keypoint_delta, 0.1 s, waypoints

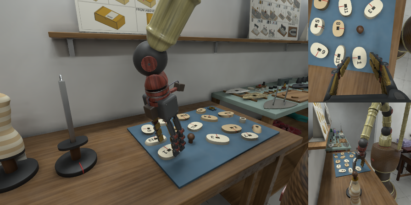R 50 298 442, 21 96 19, 65 0 -76, 70. Camera 355, 0 34 94, 100 -1 0

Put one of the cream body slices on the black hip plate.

R499510499498499502498500502
